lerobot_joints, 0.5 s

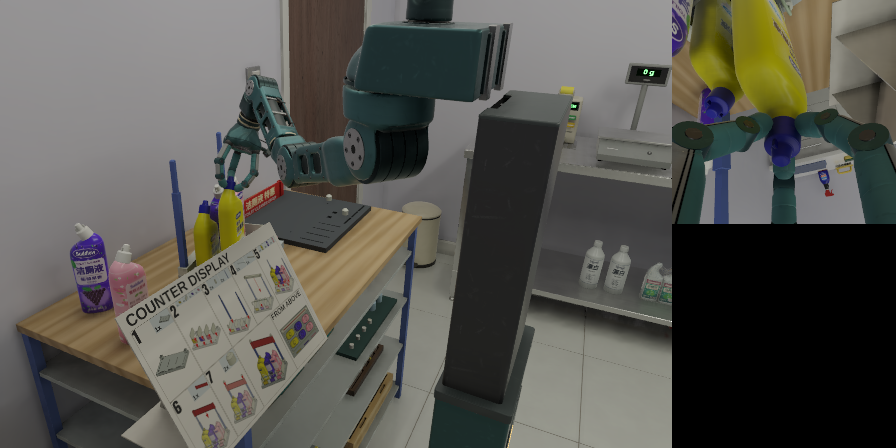R joints 36 63 61 17 -104 -156, 574 -240 292, -3 55 -83, -70 58 41, 22, tips 0 -19 151, 16 9 152, -18 10 152. Torso joints 734. Base. Camera -188 693 718, 41 -82 -41, -89 -46 2
{"j1.pos": 35.8, "j2.pos": 63.2, "j3.pos": 61.1, "j4.pos": 17.5, "j5.pos": -104.3, "j6.pos": -155.8, "grip.pos": 15, "thumb_x.pos": 0.0, "thumb_y.pos": -19.1, "thumb_z.pos": 151.4, "index_x.pos": 16.1, "index_y.pos": 9.3, "index_z.pos": 152.0, "middle_x.pos": -17.7, "middle_y.pos": 10.2, "middle_z.pos": 151.7, "t1.pos": 733.9, "forward.pos": 0.0, "left.pos": 0.0, "turn_left.pos": 0.0}

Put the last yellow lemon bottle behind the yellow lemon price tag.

{"j1.pos": 34.9, "j2.pos": 59.5, "j3.pos": 56.4, "j4.pos": 16.4, "j5.pos": -96.3, "j6.pos": -157.9, "grip.pos": 12, "thumb_x.pos": 0.0, "thumb_y.pos": 9.6, "thumb_z.pos": 133.7, "index_x.pos": -19.9, "index_y.pos": -9.7, "index_z.pos": 124.4, "middle_x.pos": 18.3, "middle_y.pos": -10.8, "middle_z.pos": 121.8, "t1.pos": 734.1, "forward.pos": -0.1, "left.pos": 0.0, "turn_left.pos": 0.0}
